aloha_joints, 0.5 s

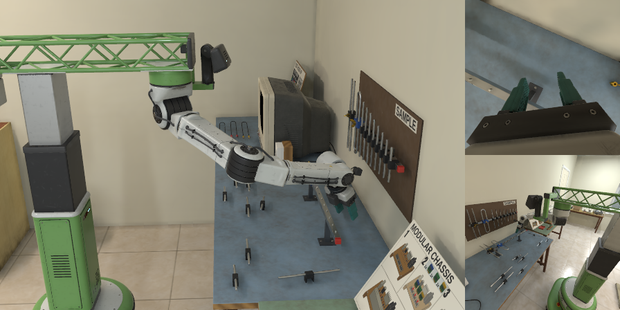R joints 55 78 -101 77 -93 52 -15, 926 -62 131, 34 26 -90, 59 -81 0, 56. Torso joints 471. Base. Camera 540 -1680 978, -1 93 -36, 100 0 -2
[0.960, 1.356, -1.756, 1.340, -1.626, 0.915, -0.265, 0.59, 0.471, 0.000, 0.000, 0.000]

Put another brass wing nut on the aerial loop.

[1.098, 1.256, -1.703, 1.144, -1.558, 0.803, -0.467, 0.59, 0.471, 0.000, 0.000, 0.000]
